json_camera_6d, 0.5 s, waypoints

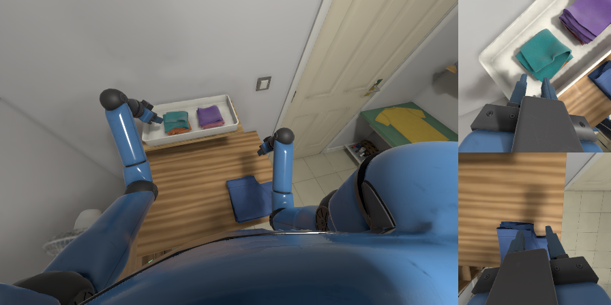R 188 -6 825, -14 25 96, 91 -35 23, 45. L -340 -163 719, 15 3 99, 79 60 -14, 32. Base. Camera 1750, 0 -55 -84
{"right": {"position": [0.188, -0.006, 0.825], "rotation": [-0.392, -0.902, 0.181, 0.909, -0.350, 0.226], "gripper": 0.045}, "left": {"position": [-0.340, -0.163, 0.719], "rotation": [0.599, -0.798, -0.072, 0.786, 0.603, -0.139], "gripper": 0.032}, "base": [0.000, 0.000, 0.000]}

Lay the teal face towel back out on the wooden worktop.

{"right": {"position": [0.188, -0.006, 0.825], "rotation": [-0.392, -0.902, 0.181, 0.909, -0.350, 0.226], "gripper": 0.045}, "left": {"position": [-0.323, -0.163, 0.731], "rotation": [0.845, -0.534, -0.014, 0.534, 0.844, 0.047], "gripper": 0.032}, "base": [0.000, 0.000, 0.000]}
